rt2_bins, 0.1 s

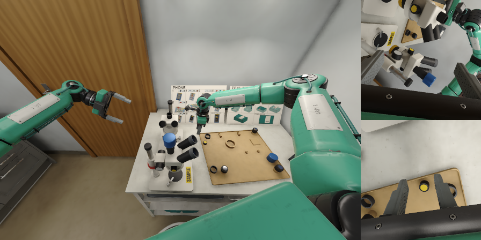R 597 -293 119, -9 11 -99, 92 -37 -13, 40. L 646 95 326, -29 -81 -50, 9 -55 83, 110. Base. Camera 136 -26 688, 70 -22 -68, -30 -95 0

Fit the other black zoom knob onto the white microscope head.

0 124 124 125 114 129 133 161 128 128 128 128 128 128 0 128 128 128
